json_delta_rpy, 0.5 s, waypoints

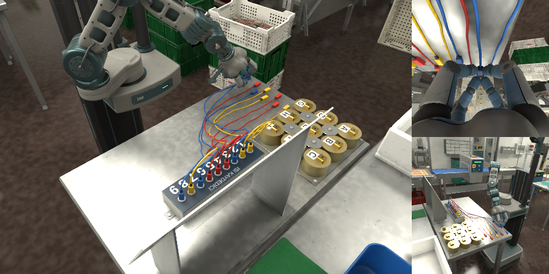R 361 326 55, 2 60 -80, -69 59 43, 14, tips 0 -20 157, 19 0 156, 0 13 153, -12 0 153. Base. Camera 1009 -427 717, -53 46 -71, 66 75 -1

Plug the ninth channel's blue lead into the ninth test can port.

{"arm": {"position": {"x": 22.8, "y": -14.0, "z": 75.9}, "rotation": {"roll": -6.8, "pitch": 18.6, "yaw": -42.8}, "grip": 0.00, "thumb": {"thumb_x": 0.0, "thumb_y": 9.5, "thumb_z": -5.5}, "index": {"index_x": -13.0, "index_y": 0.0, "index_z": -7.0}, "middle": {"middle_x": 0.0, "middle_y": -7.3, "middle_z": -4.0}, "ring": {"ring_x": 7.1, "ring_y": 0.0, "ring_z": -4.5}}, "base": {"forward": 0.0, "left": 0.0, "turn_left": -0.1}}
